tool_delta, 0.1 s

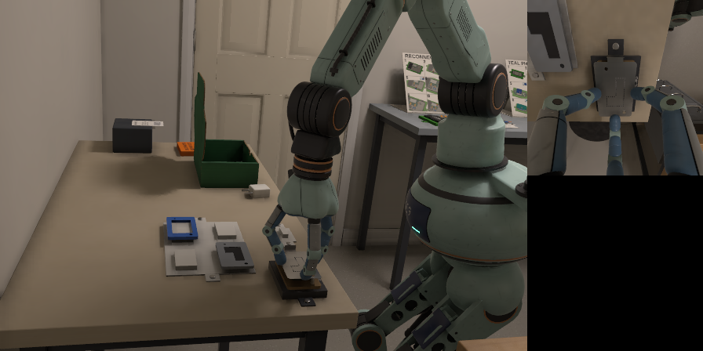R 92 394 752, -1 100 -1, 95 1 -31, 49, tips 0 -32 146, 29 17 147, -28 16 146. Camera 439, 3 32 95, 100 -8 0

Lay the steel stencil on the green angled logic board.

R500500502499500500485t500505499i493496498m506497498
